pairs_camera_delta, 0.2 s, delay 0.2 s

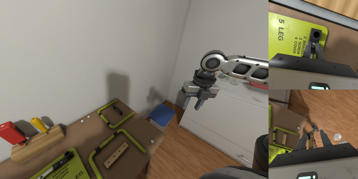R 258 79 411, 0 83 55, 99 6 -8, 46. L -614 503 192, -17 91 37, -75 -37 56, 16. Base. Head -25 34. Camera 559, 0 -83 -55

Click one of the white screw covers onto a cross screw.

R: position x=-48 y=+54 z=+27 rotation rx=+0.0 ry=-16.0 rz=-10.7 grip=-10 | L: position x=+0 y=+0 z=+0 grip=+13 | base forward=+0 left=+0 turn_left=+0.0
